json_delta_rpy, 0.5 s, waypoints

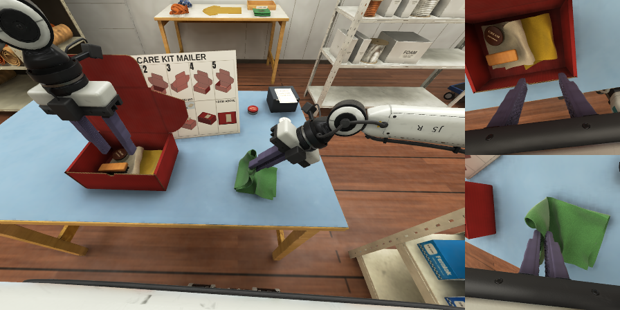R 449 -48 79, 9 61 -79, -11 -78 -62, 9. L 417 310 172, 0 0 -100, 0 -100 0, 58. Base. Head 3 50. Camera 146 4 493, 64 3 -77, 5 -100 0

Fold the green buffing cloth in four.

{"right": {"position": {"x": -4.6, "y": -30.6, "z": -18.7}, "rotation": {"roll": 10.8, "pitch": -1.4, "yaw": -0.2}, "grip": 0.03}, "left": {"position": {"x": 0.0, "y": 0.2, "z": -0.2}}, "head": {"pan": 0.1, "tilt": 0.0}}
